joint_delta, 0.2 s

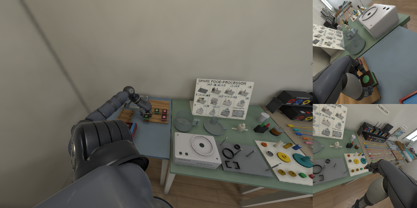R joints 82 41 -59 113 -121 100 -120, 541 -154 352, 0 0 -100, 100 0 0, 96, tips 15 -12 123, 21 106 124, 4 106 125, -13 107 122, -28 104 102. L joints -26 51 39 94 89 -81 -66, 343 530 88, 1 1 -100, -71 70 0, 22, tips 15 -21 125, 15 -72 126, 7 -44 68, -10 -41 61, -22 -40 56. Torso joints 761. Base. Head 54 41. Camera 99 69 660, 44 61 -66, 81 -59 0

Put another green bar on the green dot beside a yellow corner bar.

R500500500500499500500500t500500500 L419452596541512462471485t500495499i500504499m500500500r500500500l500500500 B500500500 E500500
